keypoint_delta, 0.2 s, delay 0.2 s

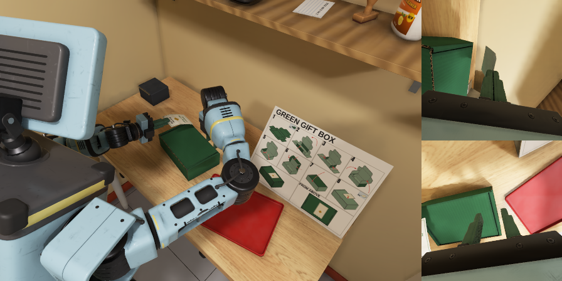R 8 746 707, 0 100 1, 58 1 -81, 36. L -181 741 814, 78 18 60, 15 -98 9, 0. Base. Camera 902, 0 72 69, 100 0 0

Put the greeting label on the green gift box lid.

R500500500 L545526442504499495504499495 B500500500
